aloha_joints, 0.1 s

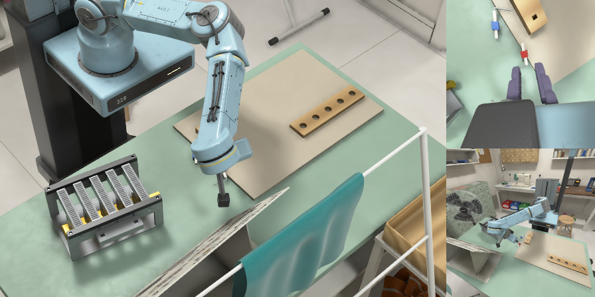R joints -15 68 -67 70 4 143 95, 608 -74 76, -38 38 -84, 37 90 24, 22. Torso joints 517. Camera 1408 -803 1369, -48 45 -75, 66 75 3
[-0.264, 1.187, -1.176, 1.223, 0.066, 2.496, 1.660, 0.30, 0.517]

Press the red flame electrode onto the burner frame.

[-0.269, 1.214, -1.187, 1.237, 0.104, 2.487, 1.662, 0.30, 0.519]
